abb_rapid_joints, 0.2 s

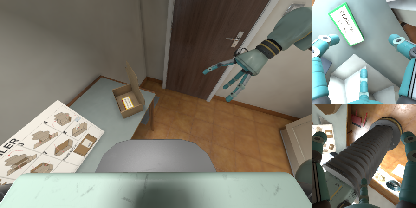R joints 104 67 -91 104 -84 102 -49, 418 -271 363, -10 53 -84, -58 -72 -39, 142, tips 0 -82 147, 71 41 147, -71 41 147. L joints 101 122 -110 73 -120 94 -23, 38 763 128, 1 0 -100, 60 80 0, 103, tips 0 60 147, 51 -30 147, -51 -30 147. Torso joints 462. Base. Head 0 54. Camera 96 1 668, 59 0 -81, 0 -100 0
T_ROB_R: MoveAbsJ [104.4,67.1,-91.2,104.1,-84.1,101.8,-48.7], vmax, fine, tool0;
T_ROB_R: g_MoveTo 142.1;
T_ROB_R: Set_thumb [0.0,-81.7,146.8];
T_ROB_R: Set_index [70.6,40.6,146.8];
T_ROB_R: Set_middle [-70.7,41.0,146.7];
T_ROB_L: MoveAbsJ [101.4,122.2,-110.0,72.8,-120.3,93.6,-22.8], vmax, fine, tool0;
T_ROB_L: g_MoveTo 102.8;
T_ROB_L: Set_thumb [0.0,59.6,146.7];
T_ROB_L: Set_index [51.3,-29.9,146.6];
T_ROB_L: Set_middle [-51.1,-29.7,146.9];
Set_torso [461.7];
Set_base [0.0,0.0,0.0];
Set_head [-0.2,53.7];

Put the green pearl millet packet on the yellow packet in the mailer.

T_ROB_R: MoveAbsJ [104.5,67.0,-91.3,104.0,-84.1,101.9,-48.8], vmax, fine, tool0;
T_ROB_R: Set_thumb [0.0,-82.0,146.9];
T_ROB_R: Set_index [70.2,40.4,146.8];
T_ROB_R: Set_middle [-70.9,41.2,146.9];
T_ROB_L: MoveAbsJ [101.2,127.4,-111.9,73.2,-119.7,90.4,-30.3], vmax, fine, tool0;
T_ROB_L: g_MoveTo 103.0;
T_ROB_L: Set_thumb [0.0,59.3,146.7];
T_ROB_L: Set_index [51.1,-29.4,146.5];
T_ROB_L: Set_middle [-51.5,-29.8,146.9];
Set_torso [460.6];
Set_head [-0.4,53.6];
